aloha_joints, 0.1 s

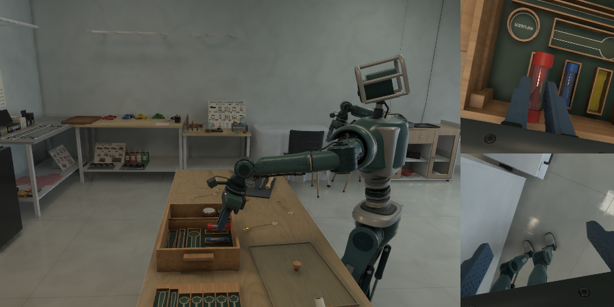R joints 100 89 -82 120 -82 92 -136, 372 -376 1164, 21 11 -97, -19 -97 -15, 110. L joints 71 111 -82 76 -84 62 11, 242 767 1078, 25 25 -94, 71 -70 0, 17. Torso joints 501. Base. Camera -416 1499 1577, 63 -74 -25, -76 -65 2
[1.235, 1.943, -1.427, 1.318, -1.474, 1.086, 0.185, 0.15, 1.747, 1.551, -1.433, 2.099, -1.426, 1.600, -2.371, 1.00, 0.501, 0.000, 0.000, 0.000]

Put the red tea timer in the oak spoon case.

[1.223, 1.918, -1.506, 1.309, -1.454, 0.998, 0.194, 0.10, 1.747, 1.551, -1.433, 2.100, -1.426, 1.600, -2.371, 1.00, 0.501, 0.000, 0.000, 0.000]
